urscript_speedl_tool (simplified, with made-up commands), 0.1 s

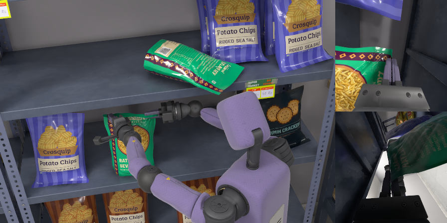R -118 1043 1400, -99 3 -12, 5 98 -18, 2. L -254 1044 1392, -50 8 86, -1 -100 9, 1. Camera 2249, -2 59 80, 100 4 0

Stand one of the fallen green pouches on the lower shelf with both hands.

right: speedl(in_tool([0.000, 0.000, 0.000, 0.00, 0.00, 0.00]), a=5)
right: rq_move(255)
left: speedl(in_tool([0.001, 0.021, -0.001, 0.00, 0.00, 0.00]), a=5)
left: rq_move(127)
